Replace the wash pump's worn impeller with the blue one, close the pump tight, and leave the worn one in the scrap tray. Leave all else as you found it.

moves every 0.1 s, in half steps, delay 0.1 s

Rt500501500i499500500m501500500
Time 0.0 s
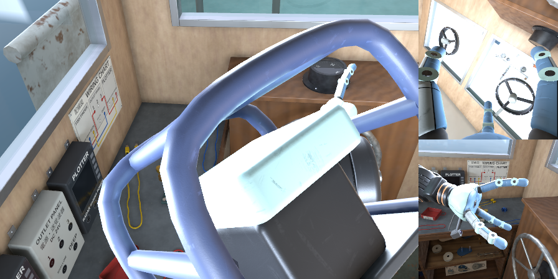C541 R586644451567506574426498567142t500418647i571541647m429541647e535589335

R487504499503500506500t500512500i490494500m510494500
R469510499505502515500
R456516498507502522500t500511499i491495499m509495499
R469512499506502517500t500507499i491495499m509495499
R489504500t500506500i490495500m510495500
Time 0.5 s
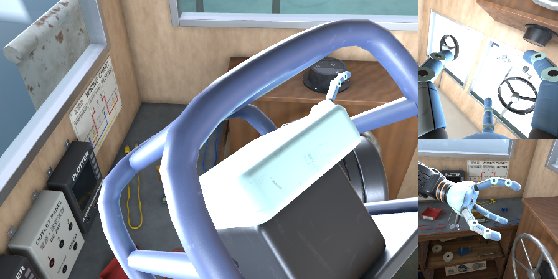C541 R580646451567511574428487568122t500431647i560534647m440534647e536589335

Rt500505500i490494500m510494500
Rt500506500i489494500m511494500
Rt500507500i490494500m510494500
Rt500508500i490494500m510494500
Rt500508500i490494500m510494500
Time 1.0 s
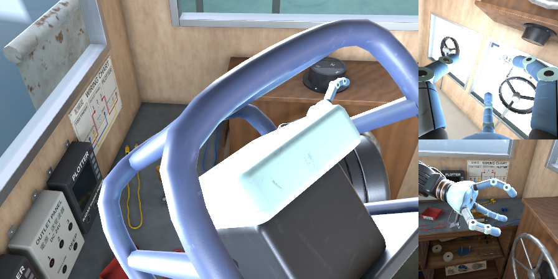C541 R579646451567511573428486568092t500441646i544526647m456526647e536589335

Rt500508500i490494500m510494500
Rt500509500i490494500m510494500
Rt500510500i490494500m510494500
Rt500512500i490494500m510494500
Rt500512500i496497500m504497500
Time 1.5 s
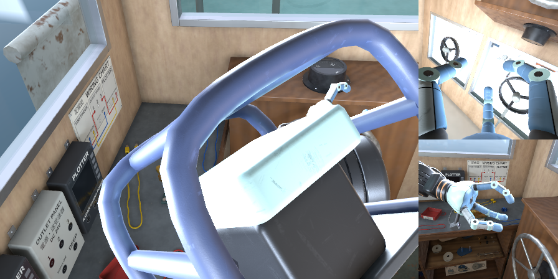C541 R579646451567511573428486568060t500455647i530517647m470517647e536589335

Rt500512500i496498500m504498500
Rt500505500i499499500m501499500
Rt500508497i486492495m514492495
Rt500503500i499500500m501499500
R494504503503500506500t500510497i488493495m512493495
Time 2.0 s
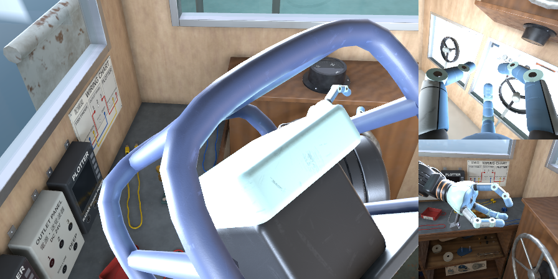C541 R579646451567511573428486568036t500469645i520512645m480512645e536589335

R482510511511504521500t500500502i504502502m496502502
R463520520519510539500t500500501i505503502m495503502
R440536530528516561500
R424546533533522576500
R418552528532526578500
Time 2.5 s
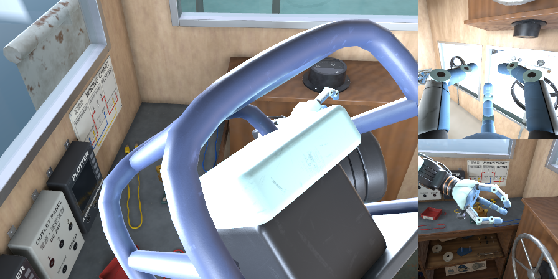C541 R569652456567523570446451568039t500472646i524514647m476513647e536589340

R414554517529528575500
R411554505524528568500
R411554497520528564500
R410554491515528560500
R410550486511528556500
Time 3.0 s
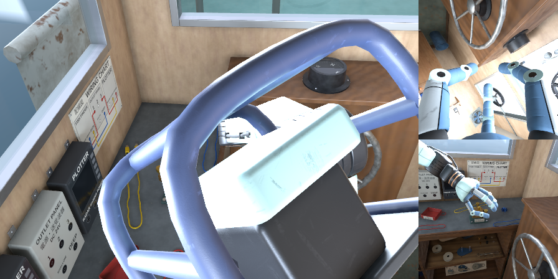C541 R546668458561550562509418557041t500472646i525514647m476514647e534590351

R411548481509530552500
R410546477506530549500
R411542473503528547500
R412540468502530542500
R413538464500530541500
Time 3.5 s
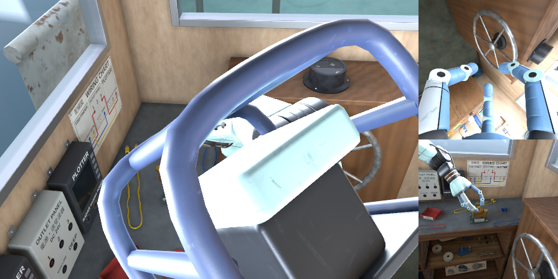C541 R521681452548571551559431541041t500472646i525514647m476514647e529592356

R412536463499530540500
R413532459495530538500
R414530454494530536500
R414528451492530533500
R417524448490530532500
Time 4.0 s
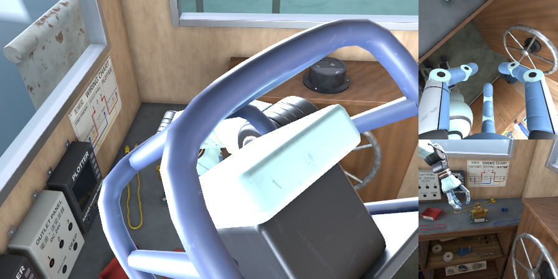C541 R496691440533587537588458520041t500472646i525514647m476514647e524594360

R417522446489530530500
R417520443488530527500
R420516440487530526500
R421514438486530525500
R424512438484530523500
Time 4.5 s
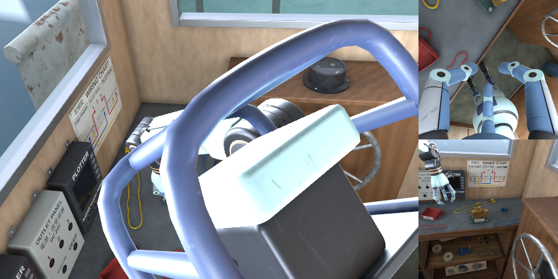C541 R472696424517596520599483495041t500472646i525514647m476514647e519596361

R424510435483530522500
R425508437482528519500
R434508442482526516500
R451506458486520512500
R471504476492512509500
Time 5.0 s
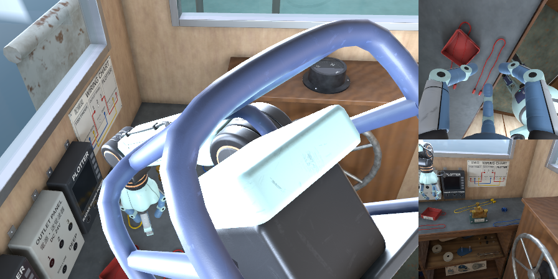C541 R452699407503600503596498471041t500472646i525514647m476514647e514598362

R488502489
hold
hold
hold
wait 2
B502497500
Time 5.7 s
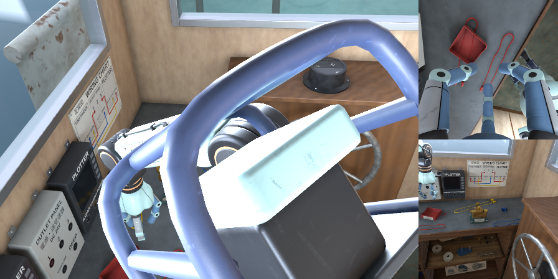C541 R449700405500600500595500468041t500472646i525514647m476514647e513598362

B504492500
B506487500
B508483500
B510479500
B511476500
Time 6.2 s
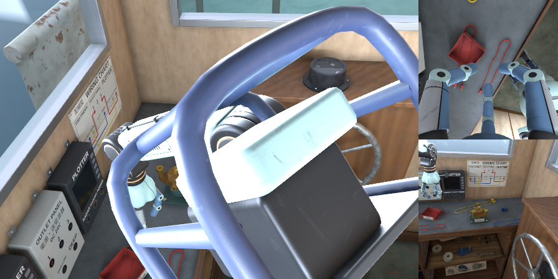C541 R450700412500600500595500468041t500472646i525514647m476514647e514598367

B513472500
B514469500
B515467500
B517465500
B518463500
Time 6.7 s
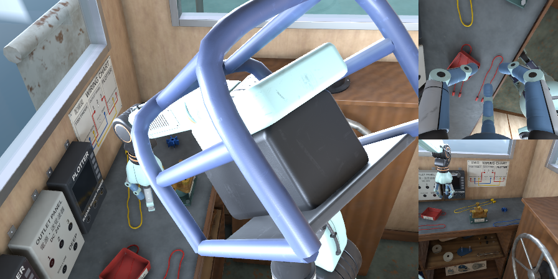C541 R453699429500600500595500468041t500472646i525514647m476514647e516598384

B517463500
B517462500
B517463500
B517464501
B517465501
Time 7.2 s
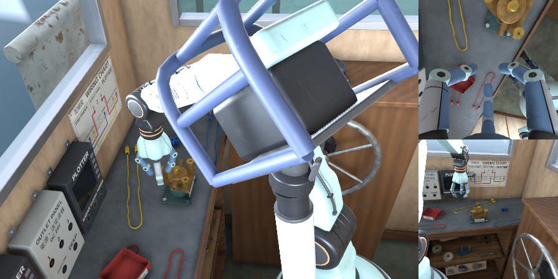C541 R457700452500600500595500468041t500472646i525514647m476514647e520598406

B516467500
B515469500
B513472500
B511475500
B510479500
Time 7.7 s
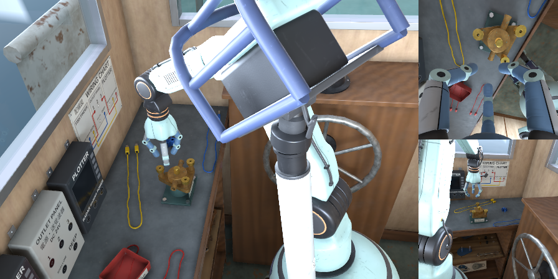C541 R459700470500600500595500468041t500472646i525514647m476514647e522598425

B508483500
B506487500
B504492500
hold
hold
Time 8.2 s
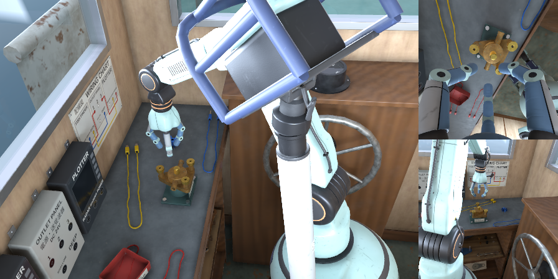C541 R460700479500600500595500468041t500472646i525514647m476514647e524598435

hold
hold
hold
hold
hold
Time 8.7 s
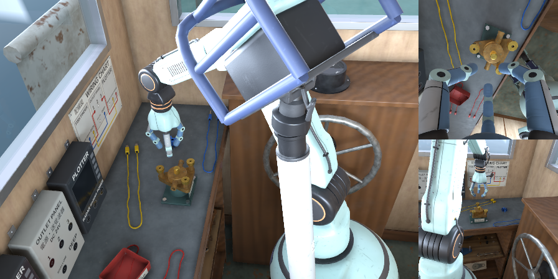C541 R460700478500600500595500468041t500472646i525514647m476514647e524598435

R490516502
R479534505
R468554508500502500500
R462564512
R466562510
R475556507
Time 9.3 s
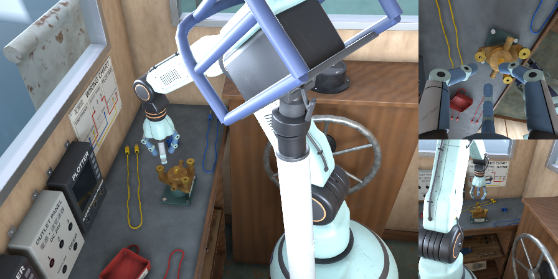C541 R454710480500600500594500467041t500472646i525514647m476514647e516603439

R486546503
R494542500i499499500m501500500
R500536500t500504499i494497498m506497498
R501530499t500504500i495497500m505497500
R500518500t500511500i491495500m509495500
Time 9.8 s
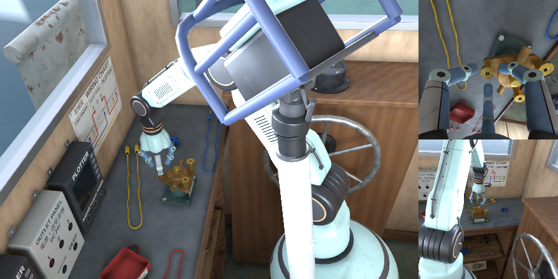C541 R450723481500600500594500467039t500472646i523513647m477513647e509609443

Rt500501500i498499500m502499500
Rt500507498i491494496m509495496
Rt500501500i498499499m502499499
Rt500507498i493496497m508495497
Rt500510496i487493494m513492494
Rt500512495i484491492m516491492
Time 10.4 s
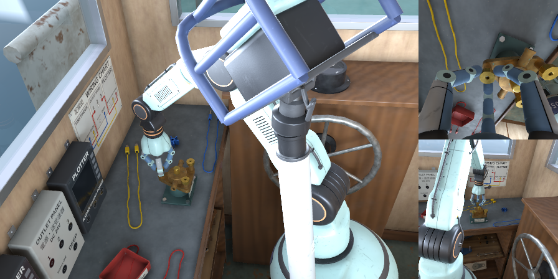C541 R450725481500600500594500467021t500480646i516509645m484509646e508610444

hold
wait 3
R500500500500454500500
R500498500500408500500
R501498499500390500500
R501500499500388503500
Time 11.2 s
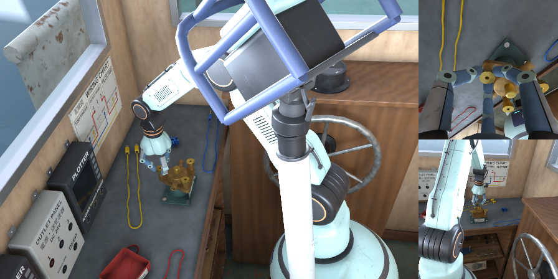C541 R450725481500600500599500510020t500481646i515508645m484509646e508610444

R501500499500390503500
R501498499500388500500
R501500499500388500500
R501500499500390500500
R504498498500388500500
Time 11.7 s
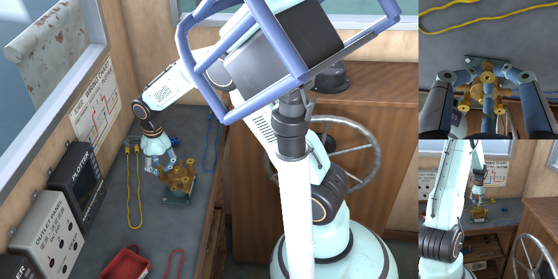C541 R450725481500600500542500591020t500481646i516508646m485509646e508610444

R504500498500386500500
R504500498499388501500
R504500498499388501500
R504500498500390500500
R503500500500390500500i484493492
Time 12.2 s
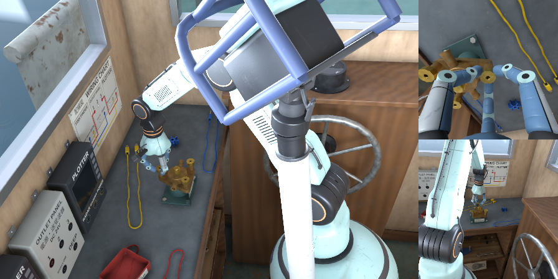C541 R450725481500600500442500582020t500481646i516509646m485510646e508610444

R504500501500390500500
R504500501501390501500
R504500501501388501500
R504500501500388500500
R503500503500390500500i484492491m515490491
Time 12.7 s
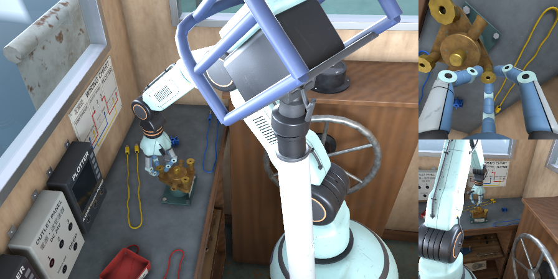C541 R450725481500600500400500492020t500482646i515510646m485510646e508610444

R503500503500388500500
R503500503501388501500
R501500501501390501500
R501498501500390500500
R500500503500390500500
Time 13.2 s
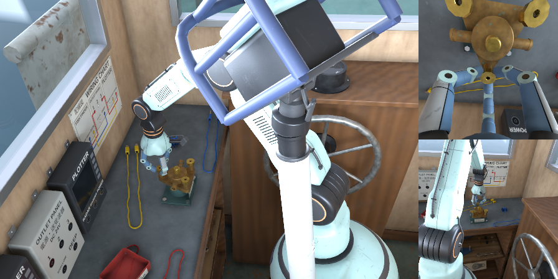C541 R450725480500600500457500410020t500482646i515510646m484509646e508610444

R500500503501388501500
R501498501501388501500
R500500500501388501500
R500500500500398500500i486491492m517492491
R500498500500434500500
